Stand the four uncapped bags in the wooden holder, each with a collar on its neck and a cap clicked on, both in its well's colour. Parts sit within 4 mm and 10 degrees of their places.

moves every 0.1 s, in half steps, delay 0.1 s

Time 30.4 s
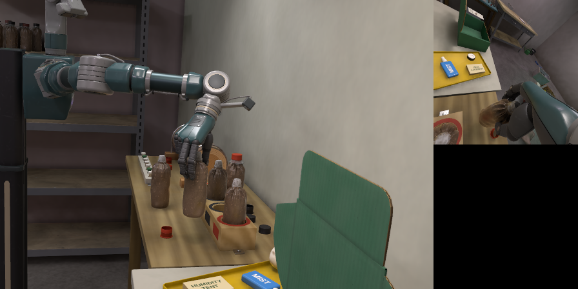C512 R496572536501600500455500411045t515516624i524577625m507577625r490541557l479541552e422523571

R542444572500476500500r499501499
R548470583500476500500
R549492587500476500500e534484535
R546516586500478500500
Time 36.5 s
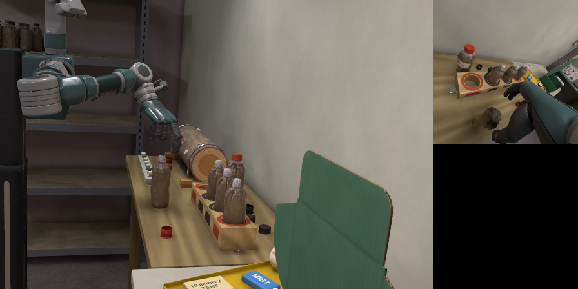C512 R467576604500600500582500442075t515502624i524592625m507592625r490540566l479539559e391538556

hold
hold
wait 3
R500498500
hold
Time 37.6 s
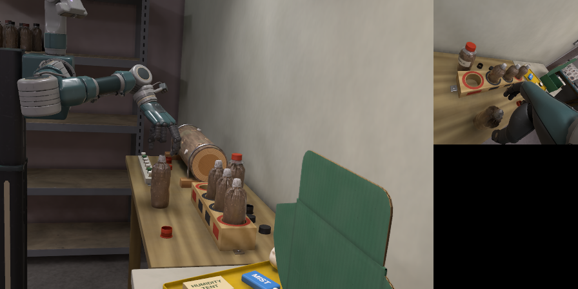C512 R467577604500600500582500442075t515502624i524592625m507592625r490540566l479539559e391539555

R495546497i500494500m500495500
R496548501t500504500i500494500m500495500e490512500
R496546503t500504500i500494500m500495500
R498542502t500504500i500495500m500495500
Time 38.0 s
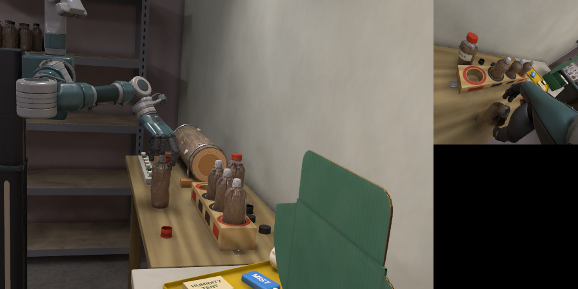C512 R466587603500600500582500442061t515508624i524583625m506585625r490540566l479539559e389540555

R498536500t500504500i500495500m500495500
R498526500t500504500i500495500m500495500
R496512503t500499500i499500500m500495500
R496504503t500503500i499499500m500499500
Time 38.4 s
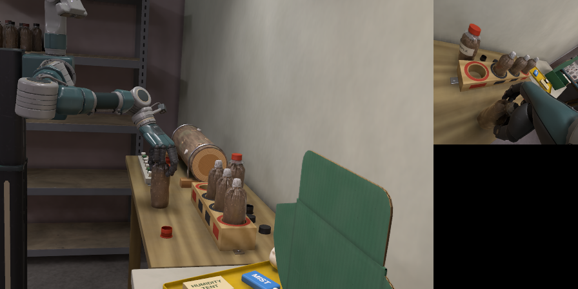C512 R467594603500600500582500442054t515510624i524578625m506579625r490540566l479539559e389540555

Rt500511499i499496499m500497499r500501498l500500499
Rt501518498i499492499m500495498r500500497l500500497
Rt501518498i499492499m500493498r500500497
Rt501519498i499490499m500491498r500500497l501501497
Rr500500497
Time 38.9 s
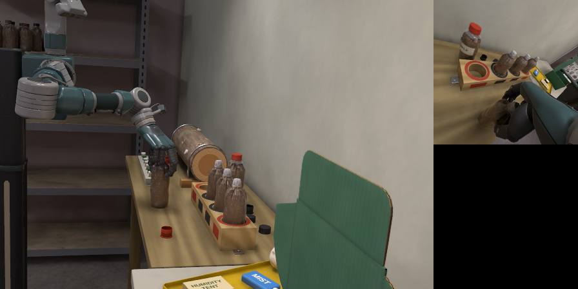C512 R466594603500600500582500442050t515513624i523578625m506578625r490540563l479539557e389540555

Ri500490499m500491499r500500497l501501498
R498496502r500500497l500500498
R498488502
R500478502r500501497l500500498
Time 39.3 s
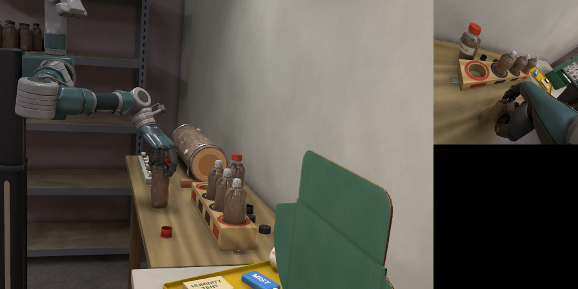C512 R467594603500600500582500442047t515515624i524576625m506576625r490540560l479541554e389540555

R509464505498504500500
R520450509498508500500
R541440516500512500500r500501499l500501499
R560440519500514500500
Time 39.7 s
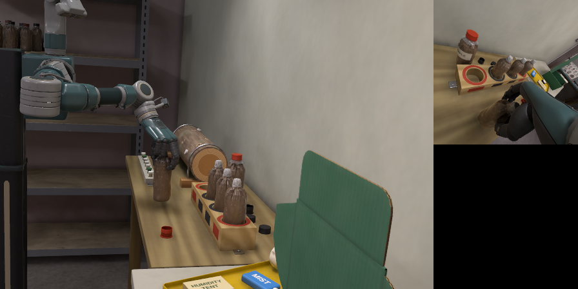C512 R469588604500600499580500440046t515515624i524575625m507576625r490541557l479541552e393538556

R575446524498516500500
R583454527498518500500r499501499
R586464529500518500500
R581472527500516498500
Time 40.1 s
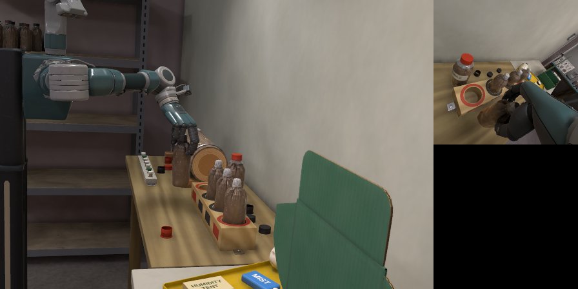C512 R484577608499600499573500431045t515515624i524575625m507576625r490542557l478542552e410528563

R571480523500512498500e560462547
R558490519500510498500e549470543
R541502514500508498500e535488531
R526514508
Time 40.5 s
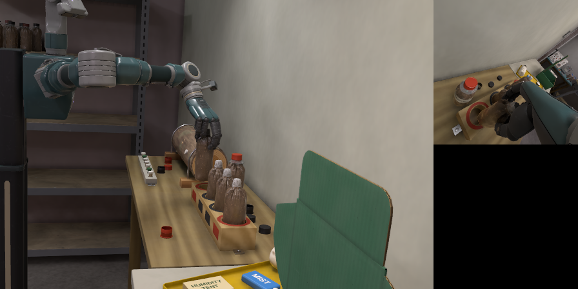C512 R500573613499600499565500424045t515515624i524575625m507576625r490542556l478542551e423520573

R511516504
R503512504
R496508503
hold
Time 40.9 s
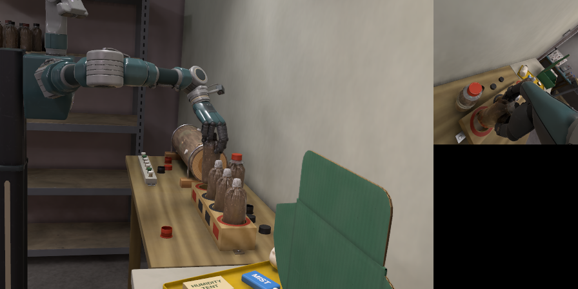C512 R504576615500600499564500423045t515515624i524575625m507576625r490542556l478542551e427520575

hold
hold
R495504505500502500500
R493512507t502516498i499492499r500501499l500500499
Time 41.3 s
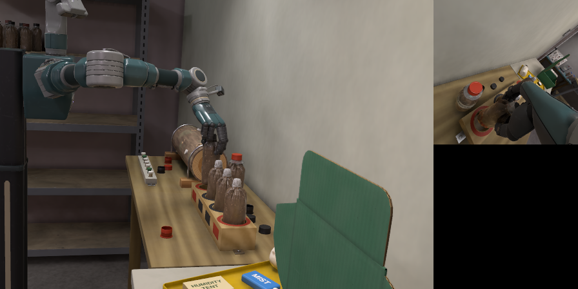C512 R504577615500600499564499423045t515515624i524575625m507576625r490542556l478542551e427520575

R493520507
R497526505
R496534503
R498540500
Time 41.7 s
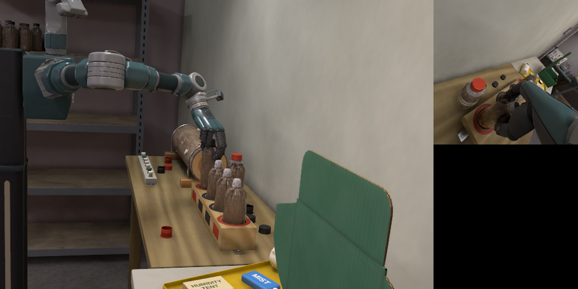C512 R503582616500600499564500423045t516515625i524576625m507576625r490543555l478542551e427521576

R496540501
R498536500
R496528503
R496520503
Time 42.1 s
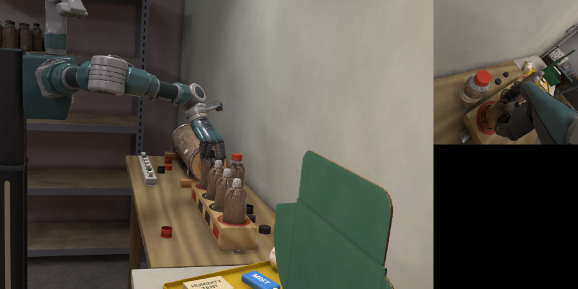C512 R503590615500600499564500423045t516515625i524576625m507576625r490543555l478542551e428524576

hold
hold
hold
R498500500
Rt501512498i499494499m499495498
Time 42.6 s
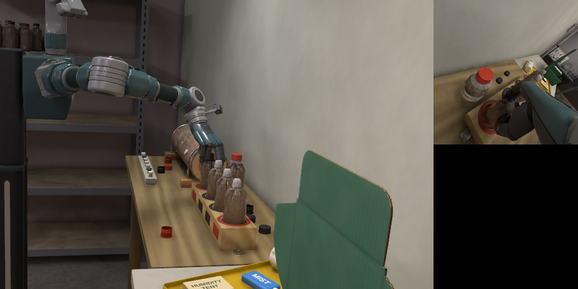C512 R503592615500600499564500423045t516515625i524576625m507576625r490543555l478542551e429525576

Rt500504500i500498500m500498500
R498498502t500499500i500501500m500501500
R498496502t500499500i500501500m500501500
R496494503t500499500i500502500m500502500
R496482503t500498500i500502500m500502500
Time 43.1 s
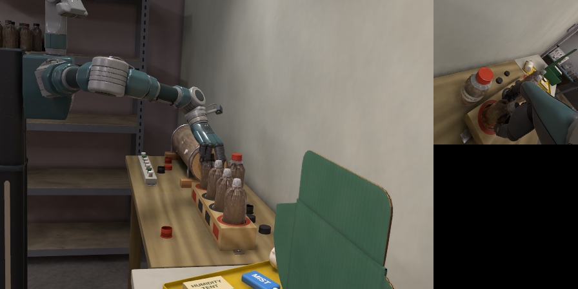C512 R503592615500600499564500423049t515513625i524577625m506578625r490543555l478542551e429525576

R498466500t500495500i500506500m500506500r500499501l500499501
R498446500t500492500i500508500m500508500r500499502l501497503
R496434501t500495500i500506500m500506500r500499505l500499504
R496428503t500499500r500499504l501499503e491476497
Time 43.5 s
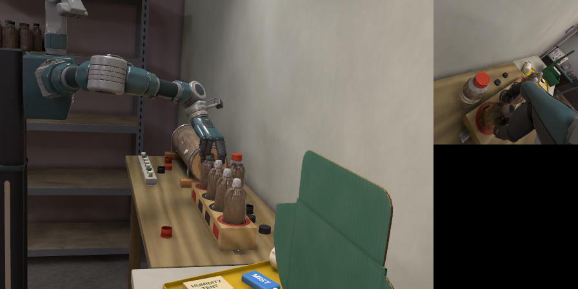C512 R503586615500600499564500423060t515508625i524583625m506583625r490542556l478540552e428523576

R497434505r500499506l501500505e494478499
R499458504r500499505e498484502
R498484502r500499505l501500504
Rr500500502l500500502
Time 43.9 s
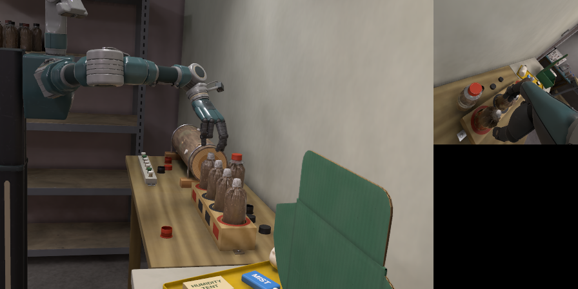C512 R503573616500600499564500423064t515507625i524586625m506586625r490541563l479539557e427519576

Rr500500501
R495498505t500502500i500497500m500497500
R488494524t500507500i500492500m500492500
R480490550502502500500t500511500i500488500m500488500
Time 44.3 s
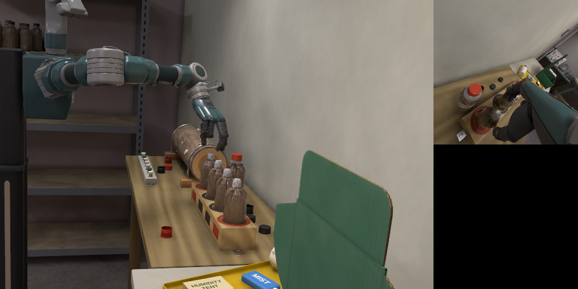C512 R503573616500600499564500423063t515507625i524585625m506586625r490540566l478539559e427519576

R472494576504504499500t500511500i500488500m500488500
R466500591504506499500t500510500i500495500m500495500
R463504599504508499500t500503500i500496500m500496500
R462508601504508499500t500504500
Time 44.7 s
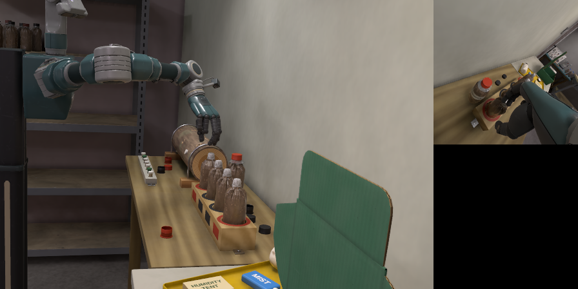C512 R498572630500600501562501421038t515520625i524572625m506573625r490540566l478539559e432517581

R460508604504508501500t500502499i500497499m500497499e542486560
R460510604506510501500t500509498i500495499m500495499r500500498l501500499e541484564
R462508601506510499500t500501500i501500500m500499500r500500501l501500500
R462510601506510501500i500501501m500501501r500500501e537484577
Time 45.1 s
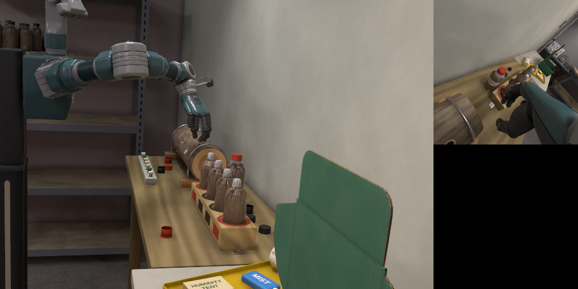C512 R490574651501600504556503417029t516525624i524569625m506569625r490540565l479539559e441514594

R460510602504510501500l500500501e532474584
R462510603504510501500m500501500e529478589
R462510603506510499500e523476593
R462510603506510499500e519482592
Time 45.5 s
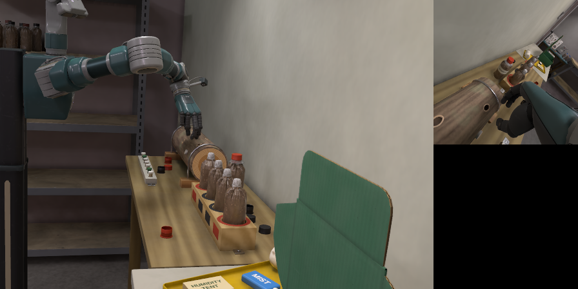C512 R482577673501600508550506414031t515524625i524570626m506570626r490540566l479539560e448509612

R462510601506510499500e515492595
R462510601506510501500
R462510601506508501500
R462512601506508501500
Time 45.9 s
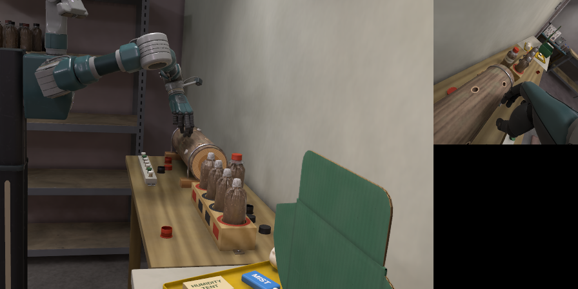C512 R475579694503599512543509410031t515524625i524570626m506570625r490540566l479539560e452507632

R462514603506510499500
R462514603506510499500
R462518601504510499500
R463524599506510499500e489540593
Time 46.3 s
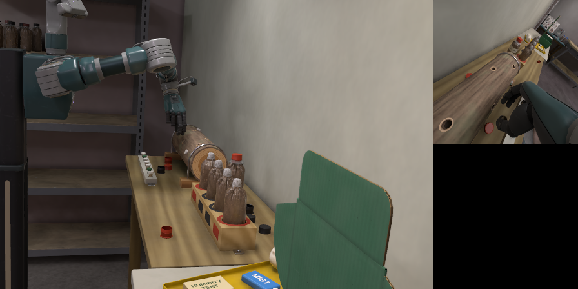C512 R467582716503599515537513408031t515524625i524570626m506570625r490540566l479539560e452511652

R463530597506508499500e491570584
R466540591506506499500e490590577
R473552571504506499500e488590561
R482562550
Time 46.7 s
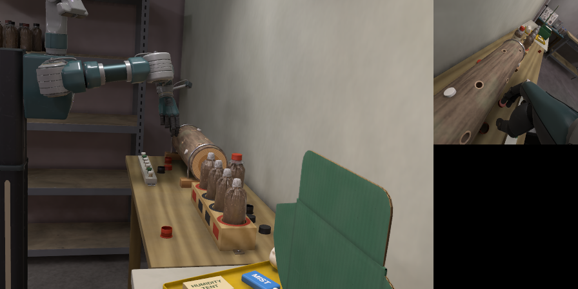C512 R459589736504598518532516406031t515524625i524570626m506570625r490540566l479539560e450524670

R490568524e490556528
R495570507
R498560498e498556502
R498546498
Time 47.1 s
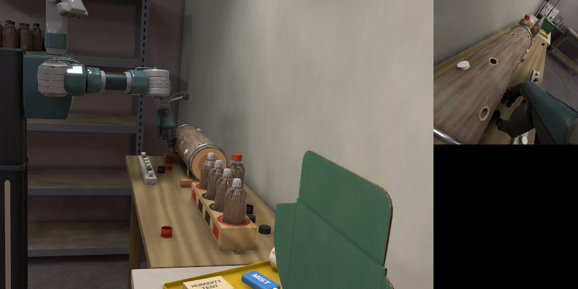C512 R457602743505598519530516406031t515524625i524570626m506570625r490540566l479539560e447536677

R498532498
R498518500e498524498
R498508500
hold
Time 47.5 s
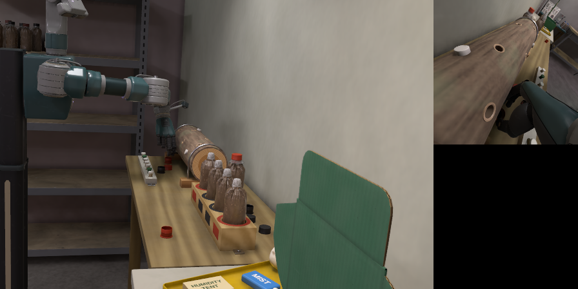C512 R457610743505598519530517406031t515524625i524570626m506570625r490540566l479539560e447544677

hold
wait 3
R500500498
hold
R498500498
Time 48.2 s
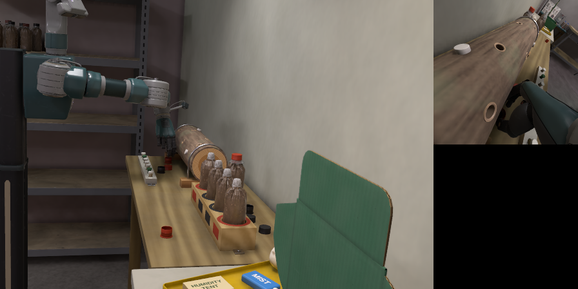C512 R457610743505598519530517406031t515524625i524570626m506570625r490540566l479539560e447545677

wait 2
R492508499
R488518498
R488526498
R494526499e496528499
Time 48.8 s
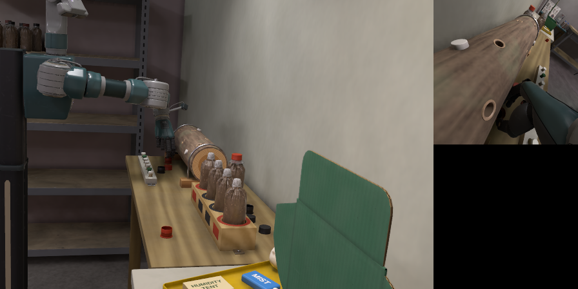C512 R456612743505598519530517406031t515524625i524570626m506570625r490540566l479539560e447546677

R498522500e495530497
R500516500e496524499
R498508498e498514498
hold
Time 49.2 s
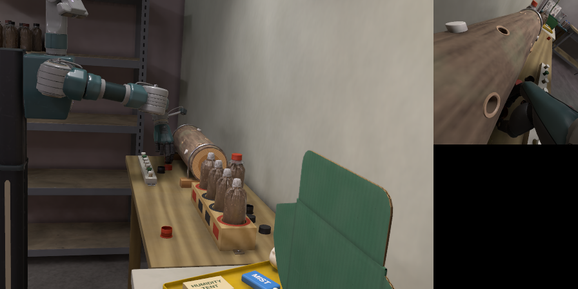C512 R456617743505598519530517406031t515524625i524570626m506570625r490540566l479539560e446551677

hold
hold
R500500500t500506500i500494500m500495500
R500502500
R498504500t500506500i500493500m500495500
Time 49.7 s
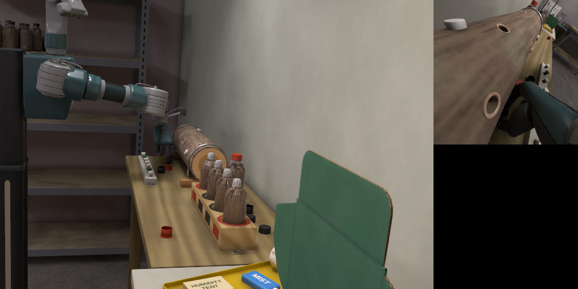C512 R456617742505598519530517406026t515526625i524567626m506568625r490540566l479539560e446552676

Rt500500499i500499499m500495500
R498502500t500500499m500495500
Rt500504499i499496499m500500499
Rt501512498i499493499m500499499r500500499l500500499
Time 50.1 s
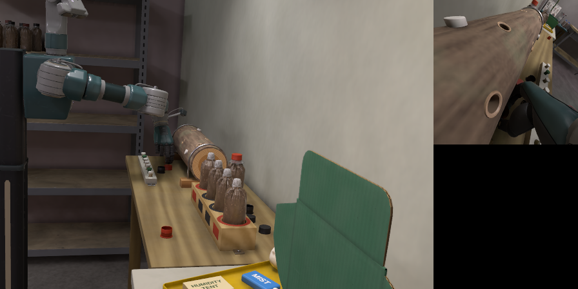C512 R456618743505598519530517406024t515525624i524566625m506563626r490540566l479539560e446552677

Rt501518496i499491498m500496498r500500497l501500497
Rt502518496i499490498m500494498
Rt502517495i499489497r500500497l501501497
R498498500i498489497m499493497r500500497l501500497
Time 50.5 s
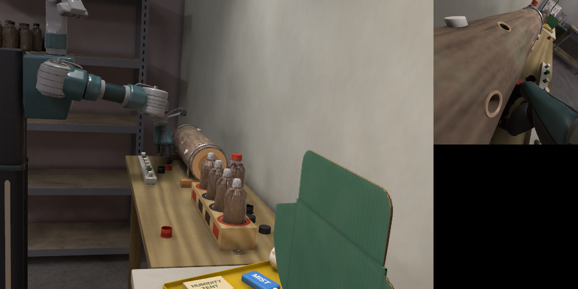C512 R456618743505598519530517406021t515528625i524565626m507564625r490540563l479539557e446552677

R498488500t502517495l500500498
R498474500r500500497l500500498
R498454498t503518495i498488497l500500498
R498434498r500501497l500501498
